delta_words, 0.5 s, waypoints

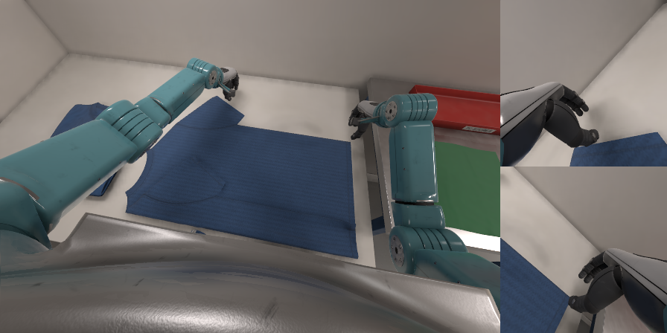R 332 504 396, 0 100 0, 17 0 98, 39, tips 15 20 124, 21 74 125, 4 74 125. L -71 543 606, 7 99 16, -34 17 -92, 40, tips 15 -20 124, 21 -74 125, 4 -75 125. Base. Camera 584, 0 89 46, 100 0 0

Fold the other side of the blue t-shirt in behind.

R right 1 down 51 near 14 tipaway 0 close 1t500501500i500500500m500499500 L left 67 down 12 near 8 tipnear 10 ccw 10 tipleft 3 close 1t499500500i500501500m500501500 B500500500
